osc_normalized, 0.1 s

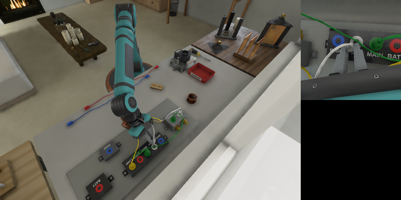R 755 -532 872, 56 11 -82, 19 -98 0, 13. Camera 953 -745 1533, -43 45 -78, 74 67 -1

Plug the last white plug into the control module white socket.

[0.054, -0.018, -0.002, 0.000, 0.000, 0.000, 1.00]
